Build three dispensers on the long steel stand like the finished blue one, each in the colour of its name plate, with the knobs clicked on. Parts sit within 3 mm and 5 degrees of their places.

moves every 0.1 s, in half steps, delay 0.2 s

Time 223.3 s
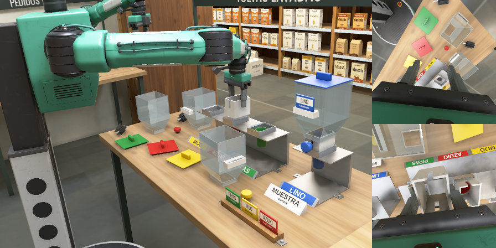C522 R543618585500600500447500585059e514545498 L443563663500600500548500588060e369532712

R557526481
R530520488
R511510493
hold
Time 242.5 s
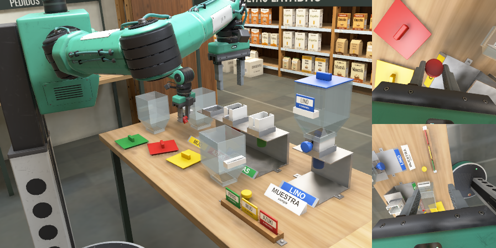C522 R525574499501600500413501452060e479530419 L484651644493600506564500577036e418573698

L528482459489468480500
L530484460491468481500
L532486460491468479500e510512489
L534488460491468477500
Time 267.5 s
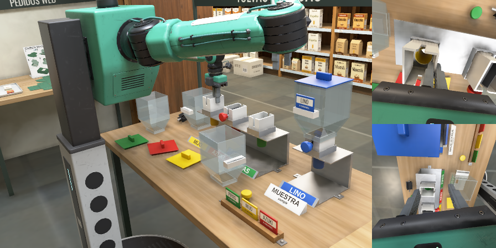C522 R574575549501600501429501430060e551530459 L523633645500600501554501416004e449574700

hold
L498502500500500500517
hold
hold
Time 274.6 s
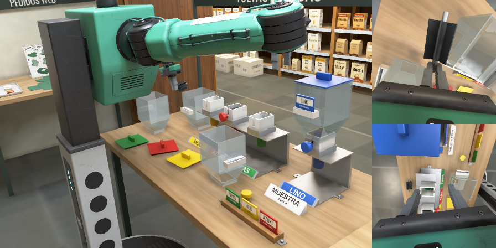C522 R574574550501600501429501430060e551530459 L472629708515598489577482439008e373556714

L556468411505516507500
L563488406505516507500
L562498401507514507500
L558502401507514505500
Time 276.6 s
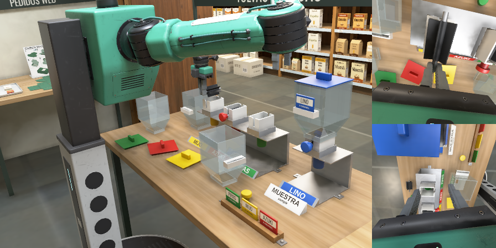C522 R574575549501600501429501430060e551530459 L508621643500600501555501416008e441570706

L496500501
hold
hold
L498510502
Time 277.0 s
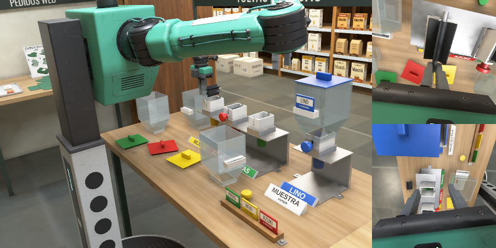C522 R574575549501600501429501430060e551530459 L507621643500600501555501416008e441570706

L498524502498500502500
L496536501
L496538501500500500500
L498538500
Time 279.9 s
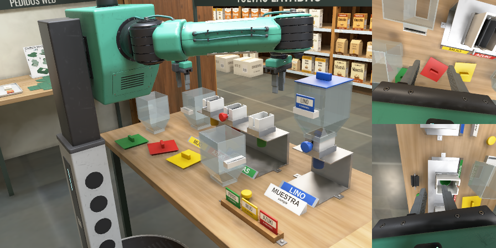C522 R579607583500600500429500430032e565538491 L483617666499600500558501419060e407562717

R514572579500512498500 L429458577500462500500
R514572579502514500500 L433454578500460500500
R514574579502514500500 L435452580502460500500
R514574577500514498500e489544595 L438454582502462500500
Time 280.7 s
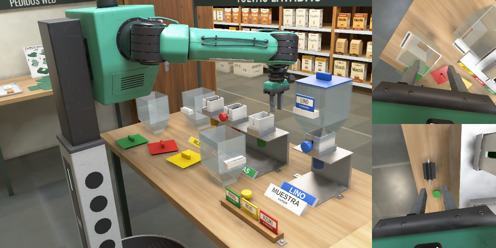C522 R585638616501600500418500442032e566556529 L455601700500600500591500459060e363546712

R489586537500512500500e465556562 L463476547502478502500
R484576516500510500500e472548541 L478486527502486502500
R486558498 L491494509500494500500
R491532493502502498500
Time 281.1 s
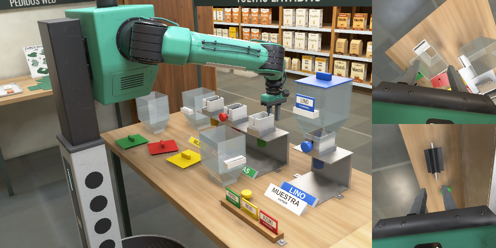C522 R585656628501600499413500450032e560567545 L445595714500600500598500480060e353541707

R495512493
hold
L500498498
hold
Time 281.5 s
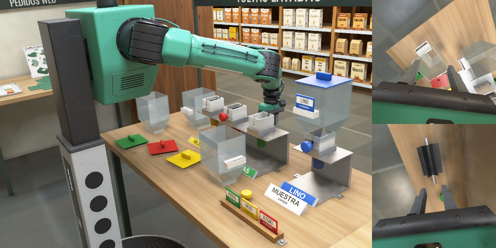C522 R583664628501600500412501453032e558572546 L444594715500600500599500483060e351541707

hold
hold
R501496496 L501496494
L501496492
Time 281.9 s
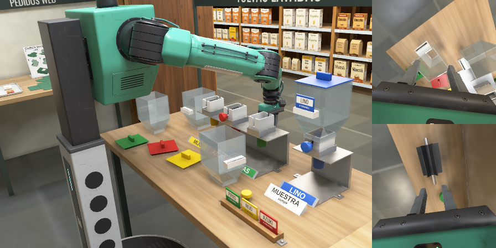C522 R583665628501600500412501452032e558572546 L444594716500600500598500483060e352541707

hold
hold
hold
R499518496500498500500
R499538494498498502500
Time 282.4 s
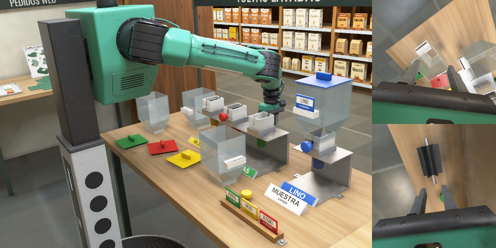C522 R583664628501600500412501452032e558571546 L444594715500600500598500483060e352541707

R497550494
R498546498
R498540498
R499528496
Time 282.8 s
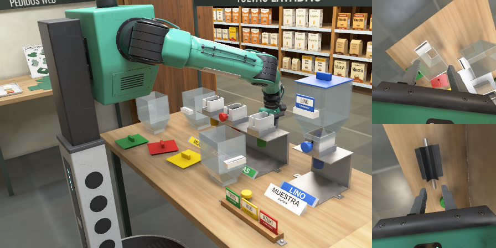C522 R583671627500600499412500452032e555576548 L444594715500600500598500483060e352541707

R499514496
hold
R500498498
hold
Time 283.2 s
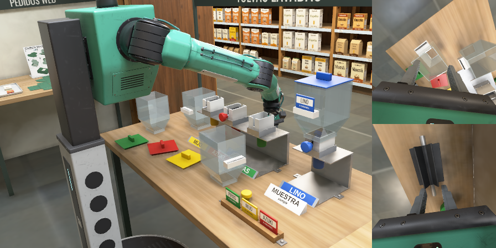C522 R583677627500600499412500452032e553580550 L444594715500600500598500483060e352541707

R498498498502500500468
hold
R501498496500500500500
hold
R498494498500498500500
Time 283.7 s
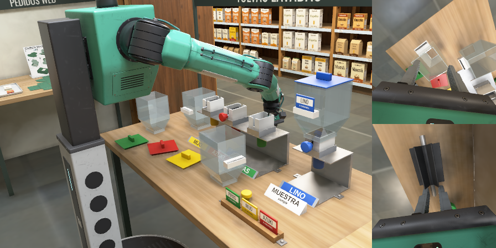C522 R583678627500600500412500452009e553580550 L444594715500600500598500483060e352541707

R498474498500492500500e508482499
R499450496500484500500e518466486
R497430492500474500500e525458477
R492424487500466500500e526456471
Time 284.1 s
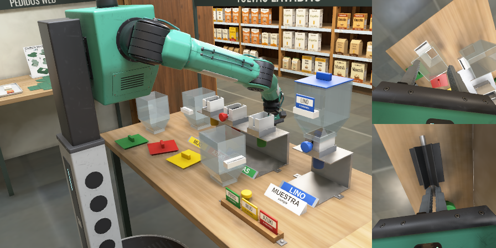C522 R583677627500600499413500451007e554579549 L444594715500600500598500483060e352541707

R490422483500464500500e526454469
R489424478500464500500e525456467
R488428472500462500500e523456463
R484428468500462500500
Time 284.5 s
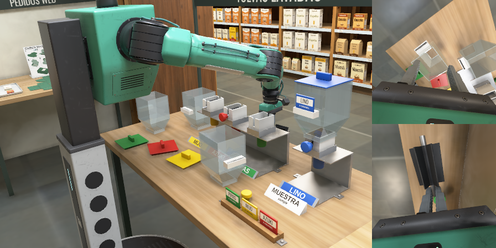C522 R581661625501600499427500432007e560569543 L444594715500600500598500483060e352541707

R483430463500462502500
R481432463500462502500
R479434461500462500500
R476438456500464500500
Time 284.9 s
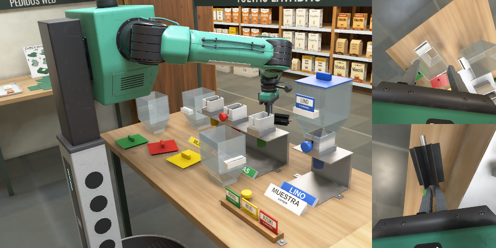C522 R578647619501600499447500415007e565560533 L444594715500600500598500483060e352541707

R476438454500464500500
R474440454500462502500e508462455
R474440454500462502500e506460456
R472442454500462500500
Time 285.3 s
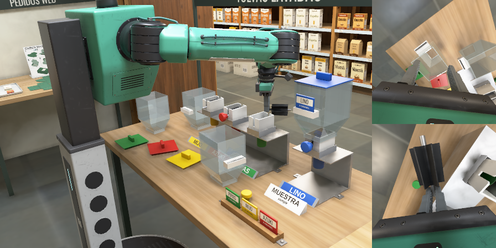C522 R574634611501600500472500404007e567552522 L444594715500600500598500483060e352541707

R468444455500464500500
R462450454500464500500
R458466450500462502500
R456482440500462502500
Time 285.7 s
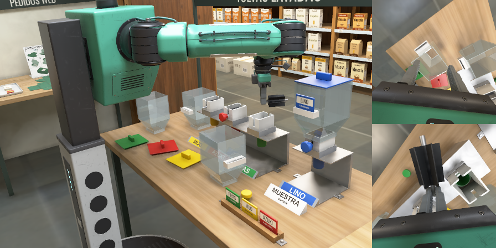C522 R568622602501600500499500400007e568544512 L444594715500600500598500483060e352541707

R459494434500464500500e493492445
R461500430500464500500e491492444
R463504430500462500500
R465506433500464502500
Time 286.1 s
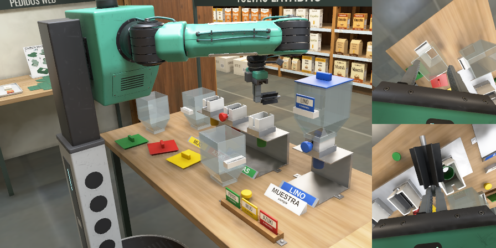C522 R559618591501600500525500403007e567542500 L444594715500600500598500483060e352541707

R471508444500470502500
R480512457500476500500
R489510476500486500500
hold
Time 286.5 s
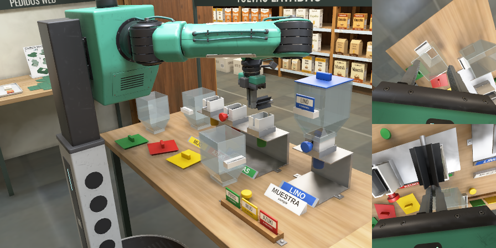C522 R552619578500600500548500413007e565542488 L444594715500600500598500483060e352541707

hold
hold
L498498498
hold
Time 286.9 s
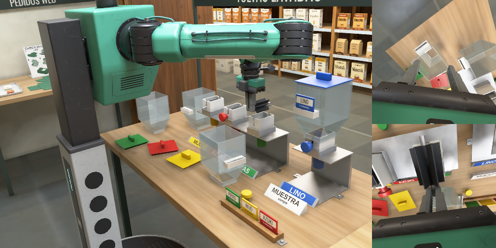C522 R551621575500600500554500416007e564542486 L445594715500600500598500483060e352541707

R499506496
R501518496500500498500
R503532496
R500538498
R498540498
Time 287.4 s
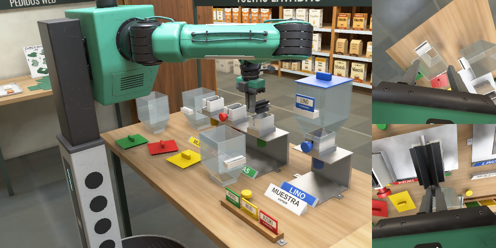C522 R551622575500600500554500416007e564543486 L444594715500600500598500483060e352541707

R498538498e502512512
R498538498
R500536498
R498532498
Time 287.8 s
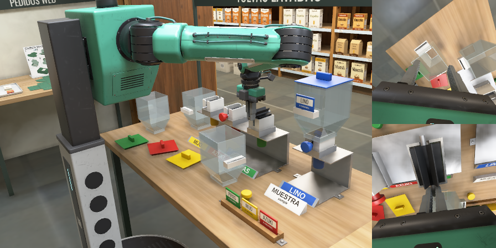C522 R551631575501600500554500416007e564547487 L445594715500600500598500483060e352541707

R498526498
R498518498
hold
hold
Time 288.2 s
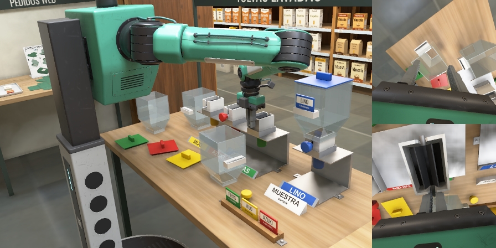C522 R551638575501600500554500416007e564550489 L445594715500600500598500483060e352541707

hold
R500498498500500500516
hold
hold
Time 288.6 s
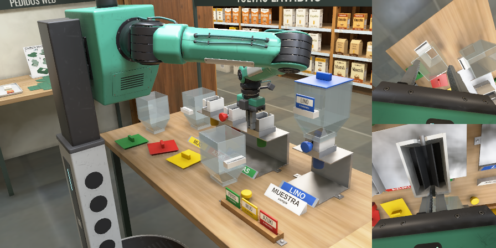C522 R551639575501600500554500416007e564550489 L444594715500600500598500483060e352541707

hold
R495488495
R491470493
R487458490500508500500
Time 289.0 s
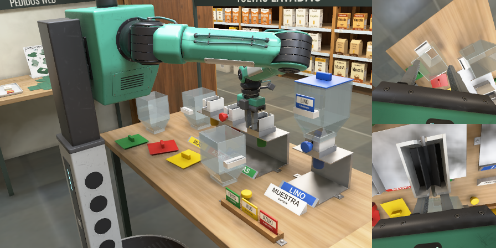C522 R552639575501600500554500416023e564550489 L444594715500600500598500483060e352541707

R487462490500522500500
R489472490500534500500
R489480492500538500500
R489482492500538500500
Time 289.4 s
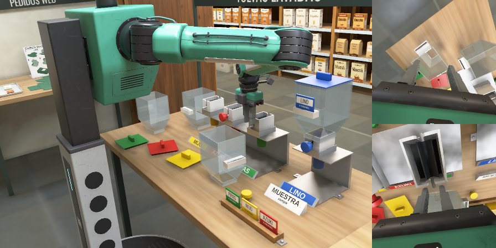C522 R549632574501600500548500412023e564548486 L444594715500600500598500483060e352541707

R487484490500536500500
R484486488500538500500e499492494
R484486488500538500500
R483486490500538500500
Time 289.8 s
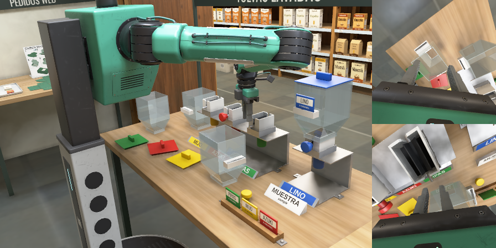C522 R547628572501600500523500403023e563547484 L445594715500600500598500483060e352541707

R483488490500538500500
R483492490500538500507
R483492490500538500500
R481492489500538500500
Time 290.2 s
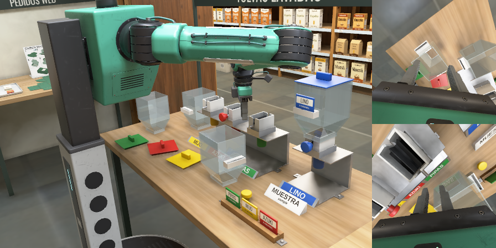C522 R544626570501600500495500400023e563546482 L444594715500600500598500483060e352541707

R479496489500538500500
R480500487500538500500
R484502484500538500500
R486500482500536500500
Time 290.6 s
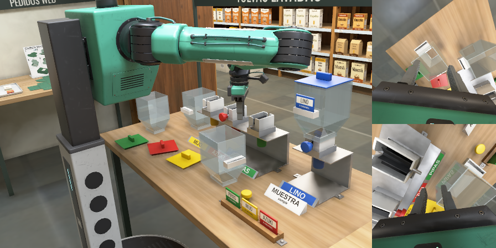C522 R540625569501600500468500405030e562547481 L444594715500600500598500483060e352541707

R486500482502536500500
R486502482502538500500e494502487
R487502480500538500500e495498489
R489502480500538500500
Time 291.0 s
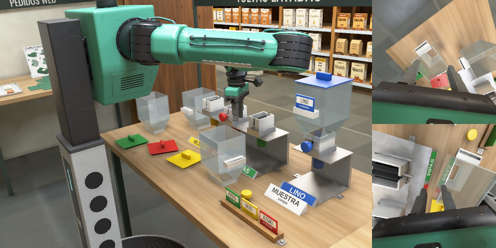C522 R537625566501600500444501417030e561549478 L444594715500600500598500483060e352541707

R487504480500538500500
R488508482500538500500
R492512487500538500500
R493512491500530500500
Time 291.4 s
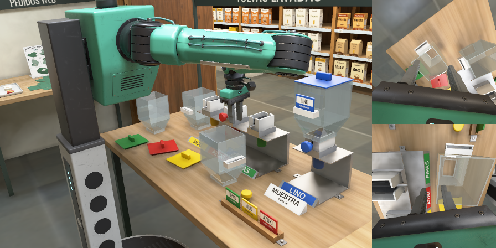C522 R535626562501600500423501436030e560549475 L444594715500600500598500483060e352541707

hold
hold
hold
hold
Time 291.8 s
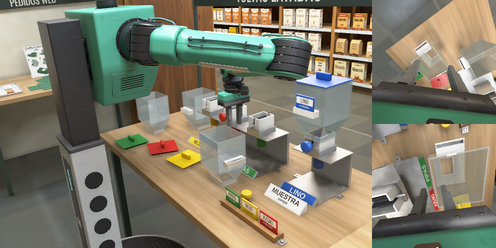C522 R534628560501600500412501453030e559551473 L445594715500600500598500483060e352541707

hold
R498500498
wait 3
R498522498
R498544498502500500500
R498554498
R500552498502502500500
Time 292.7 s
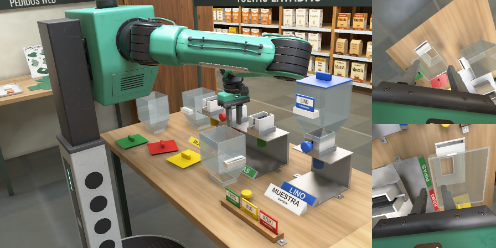C522 R533630560501600500412501452030e559552474 L444594715500600500598500483060e352541707

R498542498
R498530498
R498516498
hold
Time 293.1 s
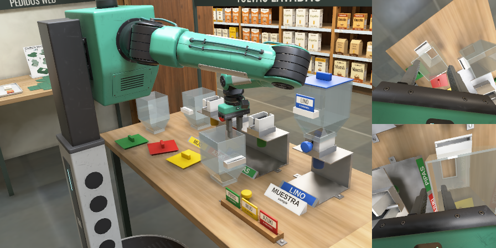C522 R533640560500600501412501453030e559557475 L445594715500600500598500483060e352541707

hold
hold
R500498498500500500470
hold
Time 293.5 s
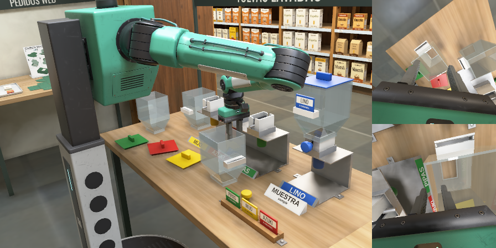C522 R533643560500600501412501453030e558558475 L444594715500600500598500483060e352541707

hold
hold
R498484500500504500500
R498460500500512500500e502480498
